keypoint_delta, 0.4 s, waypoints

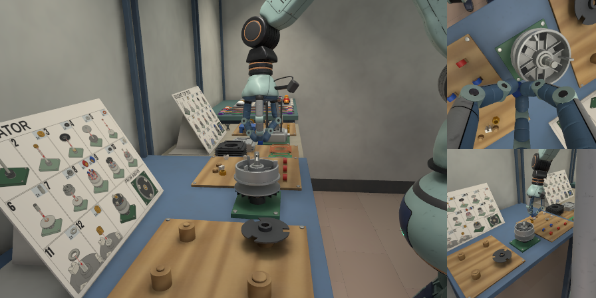R 84 190 769, -4 97 -25, -93 -13 -33, 6, tips 0 -13 146, 6 3 143, -10 7 146. Base. Camera 342, -1 27 96, 100 4 0

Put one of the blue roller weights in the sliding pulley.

R484516431492493474503493478t500510495i495497497m510488492
